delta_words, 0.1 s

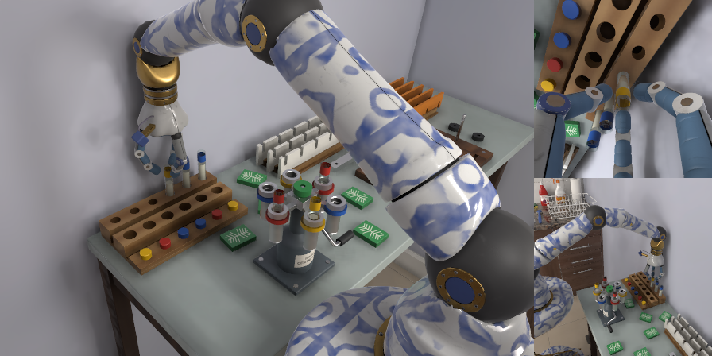R -171 544 785, 1 100 1, -70 0 71, 27, tips 0 -22 146, 19 11 147, -19 11 146. Base. Camera 653, 3 58 81, 100 -5 0

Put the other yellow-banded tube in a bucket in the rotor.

R down 2 close 1t500500500i500500500m500500500 B500500500
